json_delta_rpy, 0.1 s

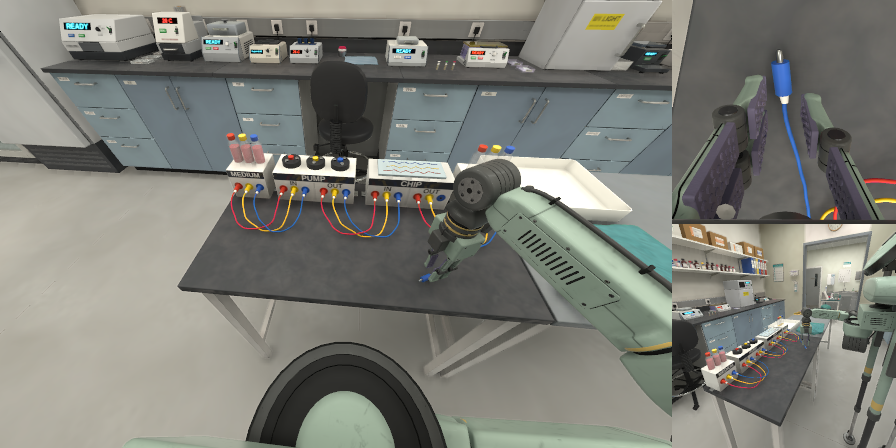R 544 -203 45, 0 0 -100, 92 39 0, 24. Base. Head 5 47. Camera 235 7 510, 68 6 -73, 9 -100 0

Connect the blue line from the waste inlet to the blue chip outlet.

{"arm": {"position": {"x": -0.6, "y": -0.7, "z": -6.1}, "rotation": {"roll": 0.0, "pitch": 0.0, "yaw": 1.6}}}
